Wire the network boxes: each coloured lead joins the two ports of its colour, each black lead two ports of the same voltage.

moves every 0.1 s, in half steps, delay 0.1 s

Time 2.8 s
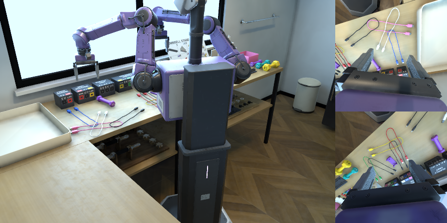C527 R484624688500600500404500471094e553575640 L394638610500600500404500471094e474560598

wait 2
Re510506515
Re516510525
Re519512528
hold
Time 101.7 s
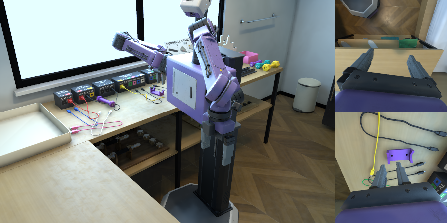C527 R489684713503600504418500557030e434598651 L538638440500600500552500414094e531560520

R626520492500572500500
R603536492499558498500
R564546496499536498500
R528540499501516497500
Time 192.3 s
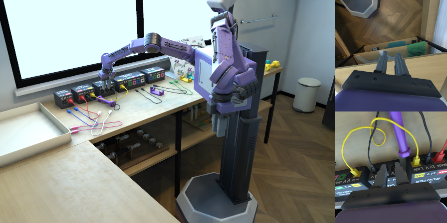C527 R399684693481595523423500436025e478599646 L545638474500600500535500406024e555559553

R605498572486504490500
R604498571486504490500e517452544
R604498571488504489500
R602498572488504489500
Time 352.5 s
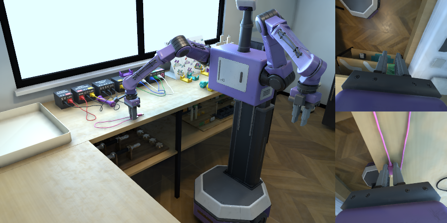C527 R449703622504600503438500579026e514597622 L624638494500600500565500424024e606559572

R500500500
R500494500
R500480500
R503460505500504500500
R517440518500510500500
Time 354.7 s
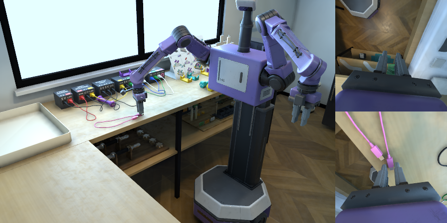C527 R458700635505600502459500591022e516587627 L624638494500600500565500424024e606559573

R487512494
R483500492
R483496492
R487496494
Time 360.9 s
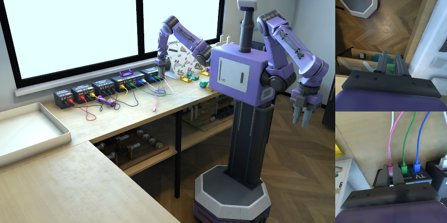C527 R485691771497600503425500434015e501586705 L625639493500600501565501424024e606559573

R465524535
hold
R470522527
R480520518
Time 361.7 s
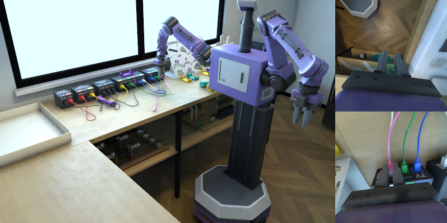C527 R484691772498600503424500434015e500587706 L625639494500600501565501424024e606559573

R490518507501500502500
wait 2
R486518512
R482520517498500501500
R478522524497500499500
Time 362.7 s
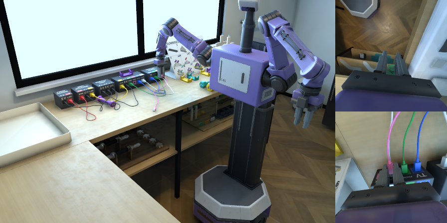C527 R483692772501600499425500434016e500590708 L626640493500600501565501424024e606559573

R490516511499500498500
hold
hold
hold
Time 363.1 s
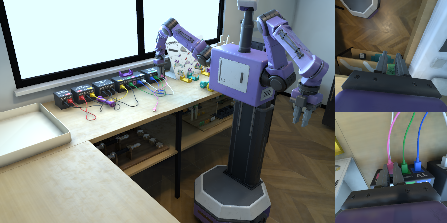C527 R483692772503600497425500434015e500590708 L625639494500600501565500424024e606559573

hold
R492522510
R493528507500502500500
R496532505
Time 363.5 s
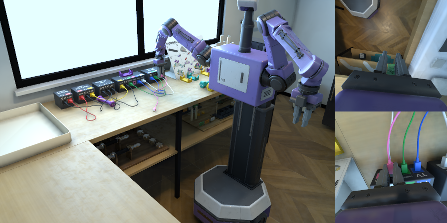C527 R483692772502600497425500434015e500590709 L625639493500600501565501424024e606559573

R500538500502502499500
R504538495502502499500
R508538490502502499500
hold
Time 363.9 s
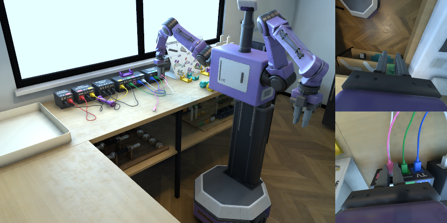C527 R483692772500600499425500434015e500589708 L625639494500600501565501424024e606559573

hold
R508538490
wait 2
R502528496
R499518503
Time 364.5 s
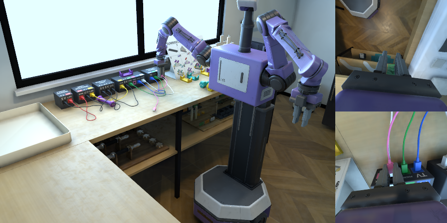C527 R483692772499600501424500435015e500588707 L625639494500600501565500424024e606559573

R499502506
R503488508
R520484516
R540486521
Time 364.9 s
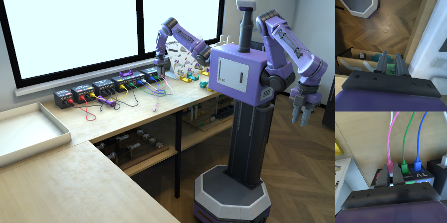C527 R483691773501600498424500435015e500588707 L624638494500600500565500424024e606559573

R547504524
R541524519
R520538513
R507540507
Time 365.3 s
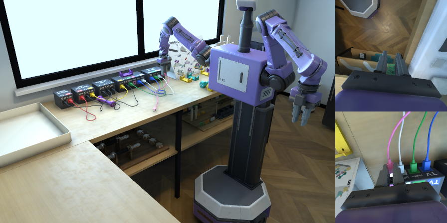C527 R490691776501600499424500435015e502588710 L625638494500600500565500424024e606559573

R498526501
R500512500
hold
hold
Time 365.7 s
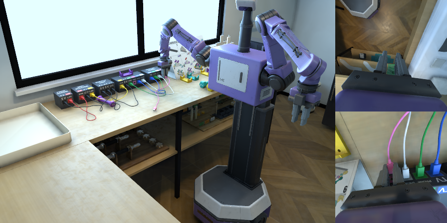C527 R491696777501600499424500435015e502591712 L624638495500600500565500424024e606559573

hold
R510500489497502499500
R521500474496504498500
R535502455495508496500
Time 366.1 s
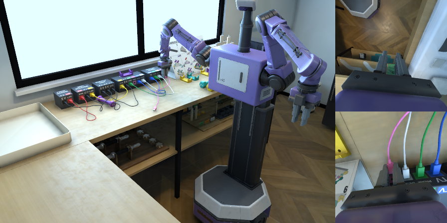C527 R491696777502600498424500435015e502591712 L624638495500600500565500424024e606559573

R543506445492510496500
R539518450492508496500
R531532463493506497500
R517540479
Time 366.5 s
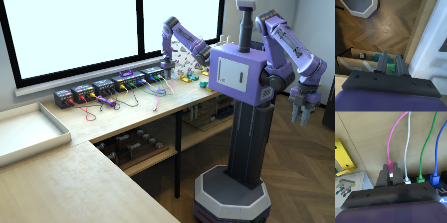C527 R498697769504600495421500439015e502587709 L624638494500600500565500424024e606559573

R508538490499502498500
R502524496
R500510500
hold
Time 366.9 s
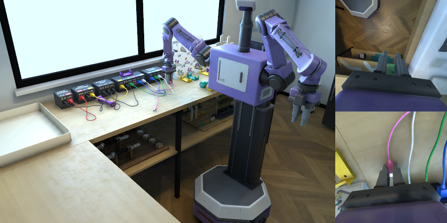C527 R500704766505600493420500440015e502589711 L624638495500600500565500424024e606559573

hold
hold
R500500500500500500510
hold
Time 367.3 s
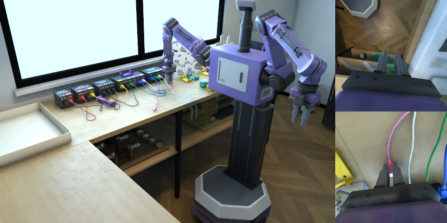C527 R500704766505600494420500440015e502589711 L624638494500600500565500424024e606559573

hold
hold
R500498500
R500488500e496496491
R500472500e497488485
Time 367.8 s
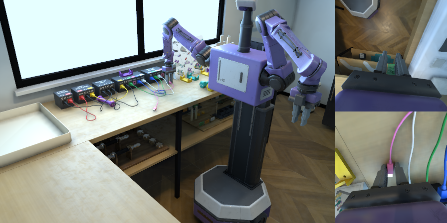C527 R500704766505600494420500440025e502589711 L624638494500600500565500424024e606559573

R500444500e501474473
R500426500
R500428500
R502446499
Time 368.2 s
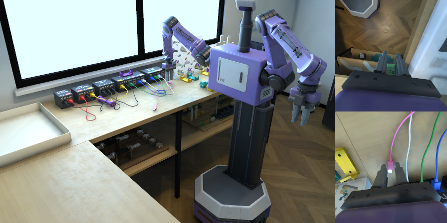C527 R500696766504600494420500440025e502586707 L624638495500600500565500424024e606559573

R502470499
hold
hold
hold
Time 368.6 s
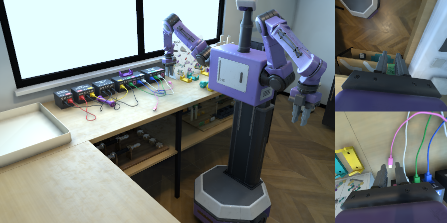C527 R500689766505600494420500440025e503582704 L624638494500600500565500424024e606559573

hold
R500500500501506502505
R502500499505512504500
R503500498509522506500
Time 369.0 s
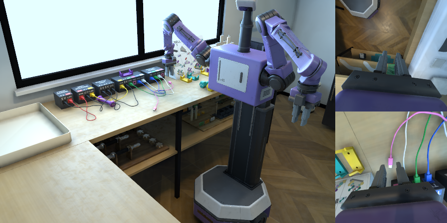C527 R500689766504600494419500442030e503582704 L624638494500600500565500424024e606559573

R505502497514528507500
R505508497514532507500
R505516497514530507500
R503530498511520505500
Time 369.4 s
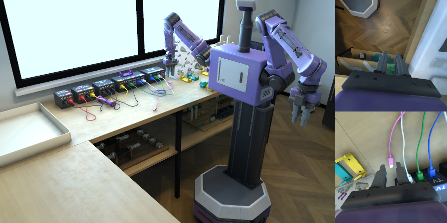C527 R501690766499600501410500456030e503580701 L624638494500600500565500424024e606559573

R502544499
R500552500
R500552500
R500546500
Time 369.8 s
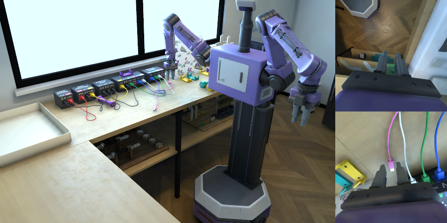C527 R501697766498600505408500462030e503582703 L624638494500600500565500424024e606559573

R499538498
R500524500
hold
hold
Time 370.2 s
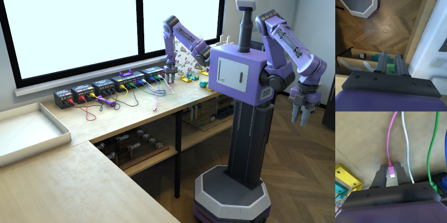C527 R501703766498600505408500461030e502585707 L624638494500600500565500424024e606559573

hold
R500498500500500500470
hold
hold
R500500500
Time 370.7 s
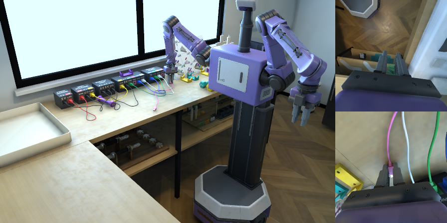C527 R501703766498600505408500461015e502586707 L624638494500600500565500424024e606559573

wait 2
R498492501500494500500
R496484505500484500500
R491470508497472499500e501492490
R487462513497462499500
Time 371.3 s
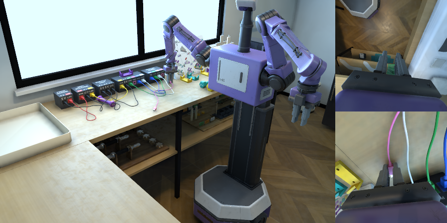C527 R501702766497600505410500456015e503585707 L624638494500600500565500424024e606559573

R480458520497460499500
R475464528499464498500e495502496
R471474533499476498500e486516500
R474488534e483522504
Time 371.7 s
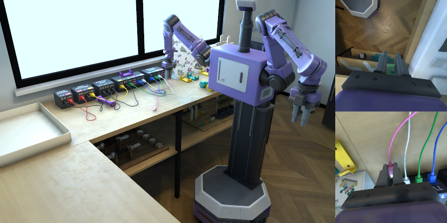C527 R497695770497600503422500437015e503584706 L624638494500600500565500424024e606559573

R475496531500496500500e490520511
R480500525e496516512
R487498516
hold
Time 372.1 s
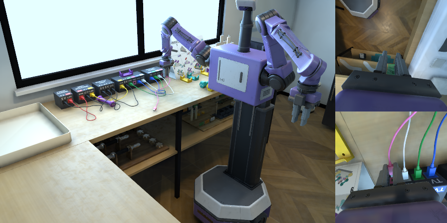C527 R493694775498600502424500435015e501588707 L624638495500600500565500424024e606559572

hold
R500500500
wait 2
R496500505
R492500513
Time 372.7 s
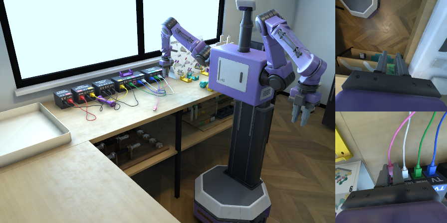C527 R492694775498600502424500435015e501588707 L624638494500600500565500424024e606559573

R484500520501500502500
R479500526504500502500
R477500527
R477502527504500502500
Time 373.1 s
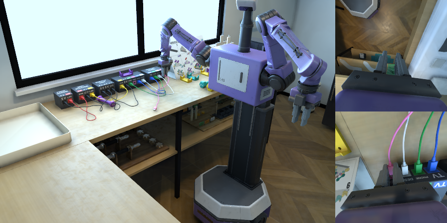C527 R490694778497600503424500435015e500590709 L624638494500600500565500424024e606559573

R480502525
R484502520
R489502512
R493500507502500503500
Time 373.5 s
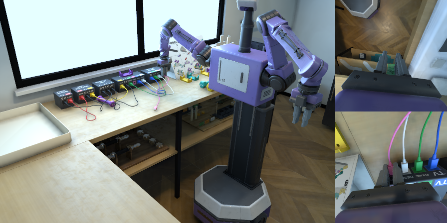C527 R489694779498600503425500434015e500592711 L625639494500600501565501424024e606559573

R497500502501500502500
R502500499500500500500
R502500496
hold
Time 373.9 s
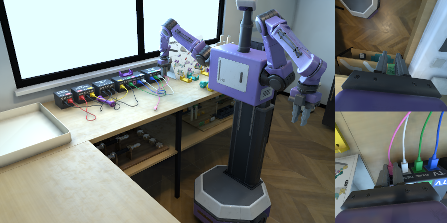C527 R489694779497600503425500434015e501590710 L624638494500600500565500424024e606559573

hold
hold
R503500498499500498510
R503500498499500498509
hold
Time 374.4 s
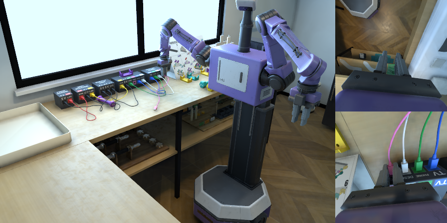C527 R489694779497600503425500434020e501590710 L624638495500600500565500424024e606559573

hold
R500492500
R501476497
R491464489501500502500
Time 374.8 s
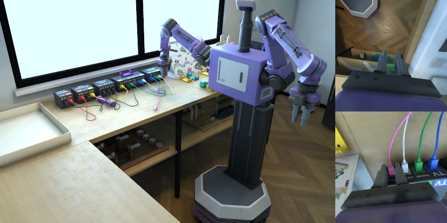C527 R489693779498600503425500434024e500590710 L624638495500600500565500424024e606559573

R474462474
R462480468501500502500
R461508470
R472530480
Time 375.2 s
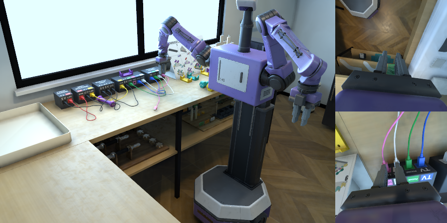C527 R485688775497600504424500434024e500586705 L624638494500600500565500424024e606559573

R485540491
R494534499
hold
hold
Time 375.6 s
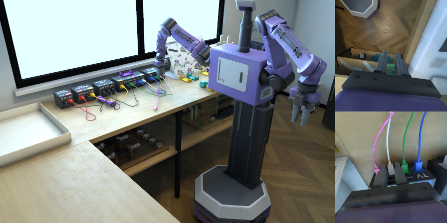C527 R482694773497600503424500434024e499589705 L624638495500600500565500424024e606559573

R500500500501500502500
R500500500501500502476
R500500500
hold
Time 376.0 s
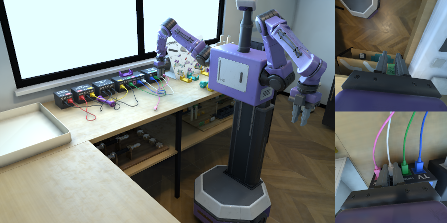C527 R482695773496600504424500434015e499589706 L624638494500600500565500424024e606559573

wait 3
R496500505
R492500510501500502500
R488500515504500502500
R484500520505500504500
hold
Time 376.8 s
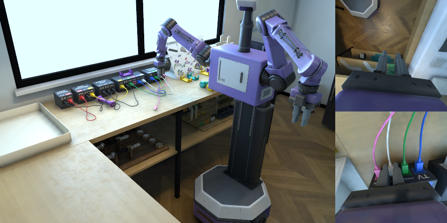C527 R482695773496600503425500434015e499590706 L625639494500600501565500424024e606559573

hold
R488500515505500504500e496502493
R492500510504500502500
R496500505
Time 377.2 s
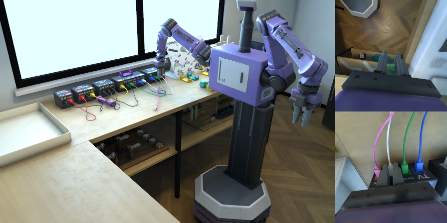C527 R482694773497600503425499434015e499590707 L625639494500600501565500424024e606559573

R500500500503500501500
R502500499
R502500499500500500500
hold
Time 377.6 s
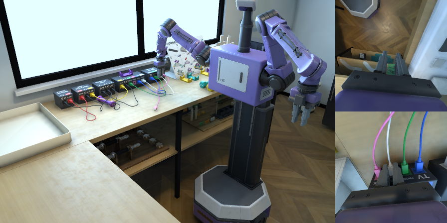C527 R482695773496600504424500434015e498590705 L624638494500600500565500424024e606559573

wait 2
R496500505501500502500
R489500512504500502500
R484500520505500504500
R479500526
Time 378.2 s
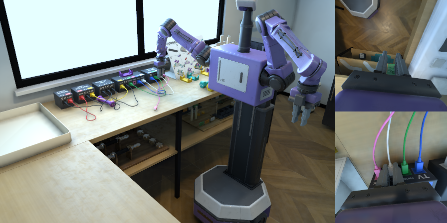C527 R482695773496600504425500434015e498590706 L624638494500600500565500424024e606559573

R479500526506500506500
hold
R483502518508500504500
R489500512505500504500
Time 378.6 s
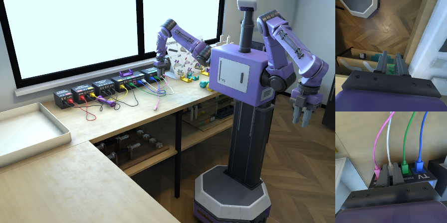C527 R482694773497600503425499434015e498591707 L625639493500600501565501424024e606559573

R496500505504500502500
R501500497501500502500
hold
hold
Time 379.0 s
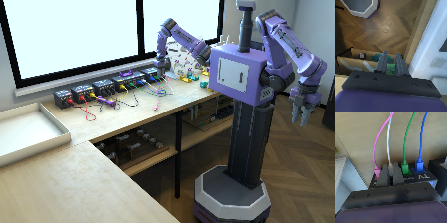C527 R482695773496600503425499434015e499590706 L624638494500600500565500424024e606559573

R503500498
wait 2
R507500493499500498500
R511500488
R515500483498500497500
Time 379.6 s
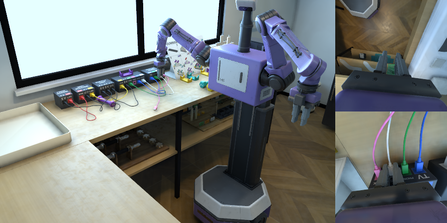C527 R482695773496600504425499434015e499589705 L624638495500600500565500424024e606559573

R521498477
R523500473496500498500
R523500473499500498500
R512500485
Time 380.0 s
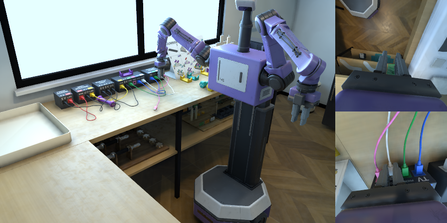C527 R484695771497600503424500434015e499588704 L624638495500600500565500424024e606559573

hold
R500502500500500500500
hold
hold
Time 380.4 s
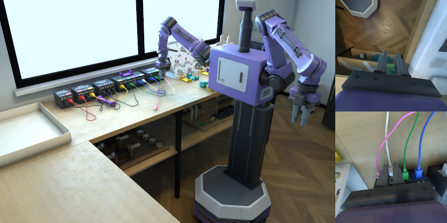C527 R486695769497600504424500435015e499587703 L624638495500600500565500424024e606559573

hold
hold
R496500505
R492498510497500499500
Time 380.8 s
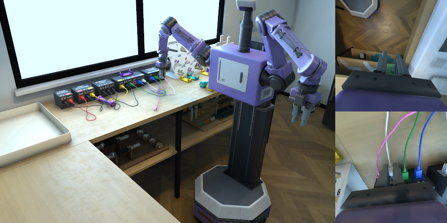C527 R486695769497600504424500435015e499587703 L624638494500600500565500424024e606559573

R490498514496500498500
R488498515
R484500520500500500500
R479500523
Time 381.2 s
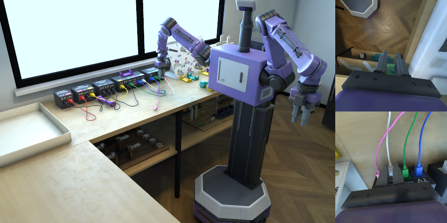C527 R484694771498600502424500435015e499588704 L624638494500600500565500424024e606559573

R479500526504500502500
R479500526505500504500
R481500522
hold
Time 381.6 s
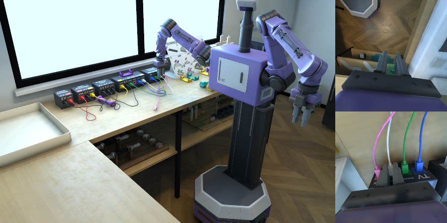C527 R482694773498600502425500434015e499591707 L625639494500600501565500424024e606559573

R487500513505500504500
R491500508504500502500
R495498503501500502500
R499498498
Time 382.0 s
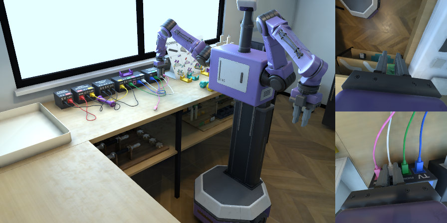C527 R482694773498600502425500434015e499591707 L625639494500600501565500424024e606559573

R501498497
hold
hold
R502498499500500500500
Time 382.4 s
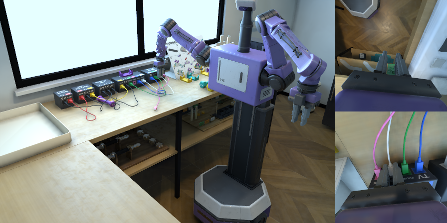C527 R482694773498600502425500434015e499590706 L624638495500600500565500424024e606559573

hold
hold
R502498499500500500510
hold
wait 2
